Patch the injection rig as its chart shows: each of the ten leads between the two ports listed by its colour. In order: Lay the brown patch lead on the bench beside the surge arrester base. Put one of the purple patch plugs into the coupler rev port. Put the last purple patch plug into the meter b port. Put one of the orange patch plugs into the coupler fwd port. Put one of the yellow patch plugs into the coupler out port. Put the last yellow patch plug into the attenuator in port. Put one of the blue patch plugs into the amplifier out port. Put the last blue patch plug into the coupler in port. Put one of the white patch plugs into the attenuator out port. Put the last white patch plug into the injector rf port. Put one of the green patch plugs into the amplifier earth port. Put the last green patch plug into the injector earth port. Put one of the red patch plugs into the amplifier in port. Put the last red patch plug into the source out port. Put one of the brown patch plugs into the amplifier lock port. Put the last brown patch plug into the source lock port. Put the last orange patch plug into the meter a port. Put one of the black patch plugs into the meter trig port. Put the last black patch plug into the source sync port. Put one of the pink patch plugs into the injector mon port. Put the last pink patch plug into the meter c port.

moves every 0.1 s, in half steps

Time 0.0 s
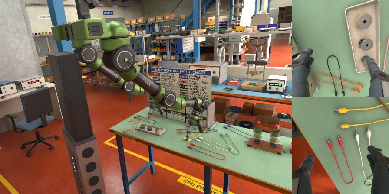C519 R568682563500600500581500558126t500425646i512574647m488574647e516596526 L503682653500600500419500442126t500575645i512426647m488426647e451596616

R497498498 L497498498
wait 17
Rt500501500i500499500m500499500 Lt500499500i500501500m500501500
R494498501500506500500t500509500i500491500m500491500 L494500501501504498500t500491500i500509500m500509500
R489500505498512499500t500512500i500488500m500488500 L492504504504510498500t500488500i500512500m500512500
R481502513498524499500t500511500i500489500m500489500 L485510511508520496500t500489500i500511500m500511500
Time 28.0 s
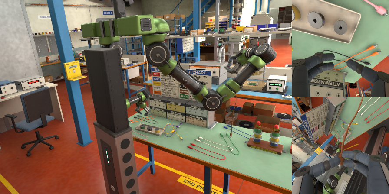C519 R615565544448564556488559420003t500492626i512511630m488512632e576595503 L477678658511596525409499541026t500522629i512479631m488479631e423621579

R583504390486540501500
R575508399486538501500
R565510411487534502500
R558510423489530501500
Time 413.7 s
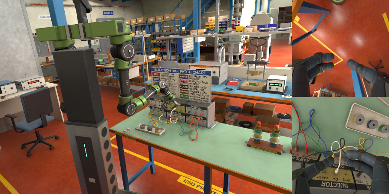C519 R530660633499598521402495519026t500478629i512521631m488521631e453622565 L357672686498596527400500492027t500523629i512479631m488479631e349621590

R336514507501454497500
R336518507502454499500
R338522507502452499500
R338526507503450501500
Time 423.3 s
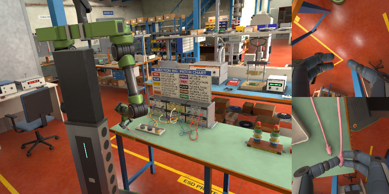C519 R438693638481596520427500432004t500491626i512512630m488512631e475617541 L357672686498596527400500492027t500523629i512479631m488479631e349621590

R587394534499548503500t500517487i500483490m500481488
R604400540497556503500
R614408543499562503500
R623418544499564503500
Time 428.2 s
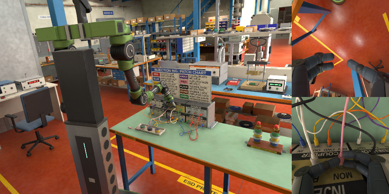C519 R536676673501597522415489552004t500491626i512512630m488512631e475618596 L358672686498596527400500492027t500523629i512479631m488479631e349621590

R497500497
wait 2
Rt500515489i500485490m500483489
R497498499t500505496i500494495m500493494
Rt500492502i500505499m500505498
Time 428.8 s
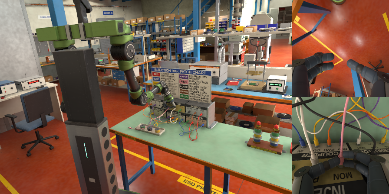C519 R536676673501597523415489552004t500491626i512512630m488512631e475618596 L358672686498596527400500492027t500523629i512479631m488479631e349621590

Rt500487503i500509500m500509499
Rt500485504i500510500m500510500
Ri500507501m500507501
Rt500496502i500503501m500503501
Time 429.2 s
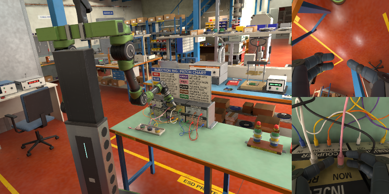C519 R536676673501597522415489552027t500477629i512521630m488521630e474618596 L358672686498596527400500492027t500523629i512479631m488479631e349621590

Rt500500501
Rt500502500
Ri500499500
hold
R499496498
R499492498
R499484496
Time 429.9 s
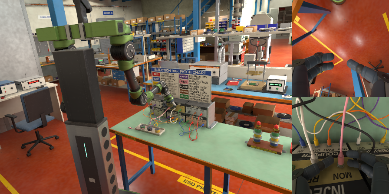C519 R536675673501597522415489552027t500478630i512521631m488522631e474618596 L358672686498596527400500492027t500523629i512479631m488479631e349621590

R492472490
R483458478
R465446464500496500500
R441440449499488498500
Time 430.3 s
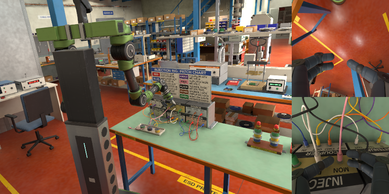C519 R534670670501597523415489552027t500478630i512521631m488522631e473619593 L358672686498596527400500492027t500523629i512479631m488479631e349621590

R411444443501474497500
R381454444503458497500
R362470451505446496500
R351486459505436496500
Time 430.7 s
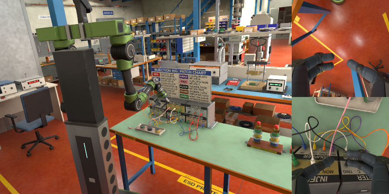C519 R517662662499597524407491534027t500478630i512521631m488522631e463622579 L358672686498596527400500492027t500523629i512479631m488479631e349621590

R346500465504430494500
R347512471505426496500
R347522473505424496500
R350532474505424496500
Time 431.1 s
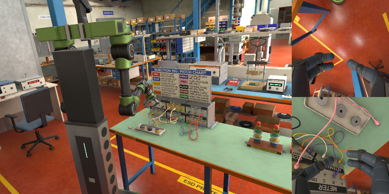C519 R492663657492597524400494495027t500478630i512521631m488522631e456622560 L357672686498596527400500492027t500523629i512479631m488479631e349621590

R352544474505426496500
R354554475506426498500
R357564476506428498500
R361574477506428500500
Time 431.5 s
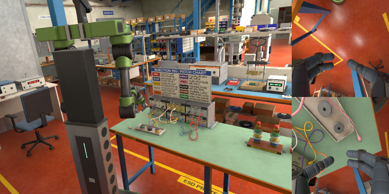C519 R468670653486597522411497455027t500478630i512521631m488522631e459620547 L357672686498596527400500492027t500523629i512479631m488479631e349621590

R375584478506434500500
R392594480506444500500
R418596486504458500500
R447594490503474501500
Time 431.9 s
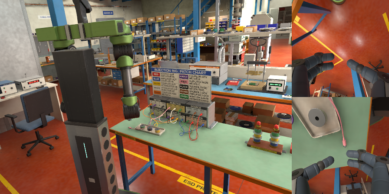C519 R449685650480596519431500428027t500478630i512521631m488522631e465618543 L357672686498596527400500492027t500523629i512479631m488479631e349621590

R473580495503486501500
R489560498
R495538498500498500500
R499518498
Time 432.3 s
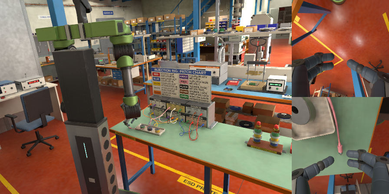C519 R446696649479596518435500424027t500478630i512521631m488522631e465619545 L357672686498596527400500492027t500523629i512479631m488479631e349621590

hold
hold
hold
R498510501
R498524501
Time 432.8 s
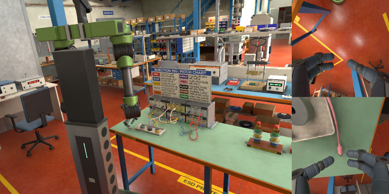C519 R446697649479596518435500424027t500478630i512521631m488522631e465619545 L357672686498596527400500492027t500523629i512479631m488479631e349621590

R496538501
R496544501
R496540501
R498530501
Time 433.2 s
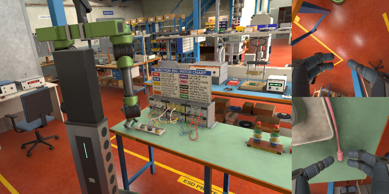C519 R445703650479596518435500424027t500478630i512521631m488522631e465620548 L357672686498596527400500492027t500523629i512479631m488479631e349621590

R499518498
hold
hold
R501504497i500501501
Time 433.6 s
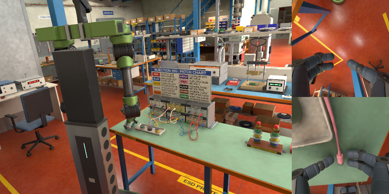C519 R445705650479596518435500424026t500478629i512521629m488522631e465620549 L357672686498596527400500492027t500523629i512479631m488479631e349621590

hold
Ri500501502
Rt500505500i500497501m500495500
Ri500496501
Rt500505500m500495500
Rt500505500i500496501m500495500
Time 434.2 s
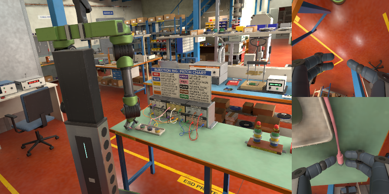C519 R445705650479596518435500424017t500483629i512517629m488517631e465620549 L357672686498596527400500492027t500523629i512479631m488479631e349621590

Rt500505500i500496501m500495500
Rt500505500m500495500
Rt500505500i500497501m500495500
Rt500499500i500497501m500499499
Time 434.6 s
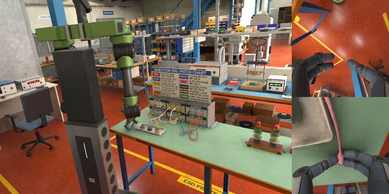C519 R445705650479596518435500424009t500487630i512514629m488513631e465620549 L357672686498596527400500492027t500523629i512479631m488479631e349621590

Rt500504498i500498500m500496498
Rt500512491i500492496m500490494
Rt500520484i500486492m500484490
Rt500521483i500484491m500483489
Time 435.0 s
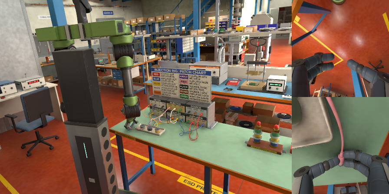C519 R445705650479596518435500424005t500491626i512514629m488512630e465620549 L357672686498596527400500492027t500523629i512479631m488479631e349621590

Rt500518487m500482488
Rt500517487
hold
hold
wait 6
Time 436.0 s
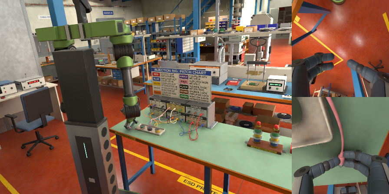C519 R445705650479596518435500424004t500492625i512513629m488512630e465620549 L357672686498596527400500492027t500523629i512479631m488479631e349621590

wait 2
R501492497
R501480497
R502458499t500516489i500485492m500483490
R502436499500502500500t500513492i500488494m500485492
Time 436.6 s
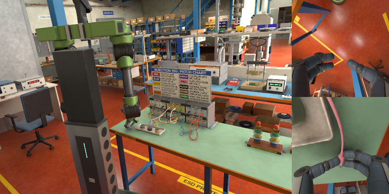C519 R445703650479596518435500424004t500492625i512513629m488512630e465620548 L357672686498596527400500492027t500523629i512479631m488479631e349621590

R506412500501508502500t500512493i500489494m500487492
R511392500501516502500
R519372499499526503500
R524358502497532503500t500514491i500487493m500485491
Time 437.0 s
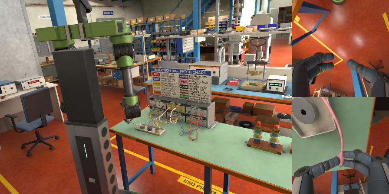C519 R447687650479596519430499429004t500491626i512513630m488512631e466619544 L357672686498596527400500492027t500523629i512479631m488479631e349621590

R531352503498540505500t500516488i500485491m500483489
R536350504498546505500t500518486i500483490m500481488
R543352506498552505500
R548354508496558506500
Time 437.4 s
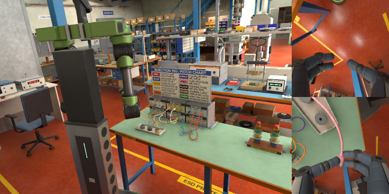C519 R453663651482596523415496447004t500492626i512513630m488512631e464619545 L357672686498596527400500492027t500523629i512479631m488479631e349621590

R558362513496564508500
R570378521496572508500
R590422535496574506500
R606470550495576504500
